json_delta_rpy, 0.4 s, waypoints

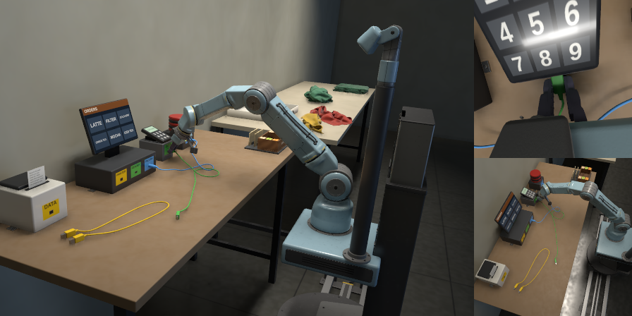R 760 -33 46, 53 0 -85, -1 -100 -1, 16. Base. Camera -114 1459 583, 34 -89 -31, -93 -38 6

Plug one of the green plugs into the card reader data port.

{"arm": {"position": {"x": -0.6, "y": 0.0, "z": -0.1}, "rotation": {"roll": -0.2, "pitch": -1.1, "yaw": 0.5}, "grip": 0.38}, "base": {"forward": 0.0, "left": 0.1, "turn_left": 0.0}}
